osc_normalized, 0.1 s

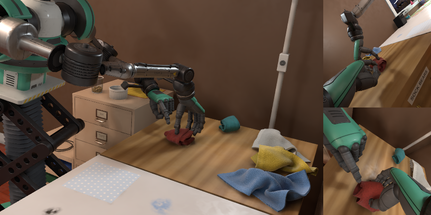R 576 47 216, -11 -23 -97, 45 85 -25, 50, tips 15 14 125, 21 80 126, 4 80 125, -13 80 122, -28 82 109. L 484 118 203, 32 -30 -90, -66 61 -44, 0, tips 33 -78 95, 28 -109 121, 5 -41 64, -10 -37 59, -22 -38 54. Base. Camera 748 -1023 670, -22 92 -33, 97 25 7

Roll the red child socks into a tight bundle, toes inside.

[0.000, 0.000, 0.000, 0.015, -0.010, 0.001, -0.13, 0.000, 0.000, 0.000, 0.000, 0.000, 0.000, 0.000, 0.000, 0.000, 0.000, 0.000, 0.000, 0.000, 0.000, 0.000, 0.000, 0.000, 0.000, 0.000, 0.000, 0.000, 1.00, 0.000, 0.000, 0.000, 0.000, 0.000, 0.000, 0.000, 0.000, 0.000, 0.000, 0.000, 0.000, 0.000, 0.000, 0.000, 0.000, 0.000, 0.000]
